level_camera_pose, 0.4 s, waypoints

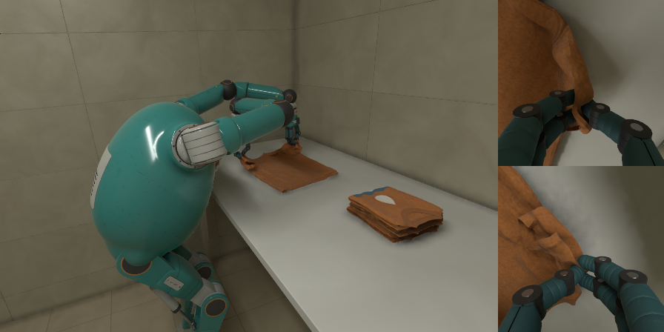R -60 416 1297, -2 98 18, -100 -3 8, 0, tips 0 -4 145, 12 5 147, -12 3 147. L 211 410 1432, 12 99 6, 69 -12 71, 0, tips 0 7 146, 12 -6 147, -12 -5 148. Base. Camera 490, -2 34 94, 100 5 0
R485604574498598518400497508000t500500500i500500500m500500500 L553602608512599506569488571000t500500500i500500500m500500500 B500500500

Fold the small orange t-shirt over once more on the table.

R480608575499598521402496517000t500525484i500479489m500479488 L556606612514599508560485579000t500472483i500521489m500522488
